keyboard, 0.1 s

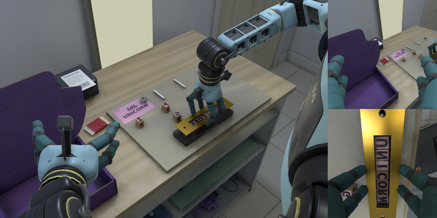R 134 654 677, 0 100 0, 64 0 -76, 46, tips 19 -31 130, 19 32 131, -19 32 131, -19 -31 131. L -150 401 356, -14 34 93, 99 12 11, 112, tips 19 66 131, 19 -66 131, -19 -66 131, -19 66 131. Base. Camera 720, 1 68 73, 100 -1 0

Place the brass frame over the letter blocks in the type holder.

R> f1 x15
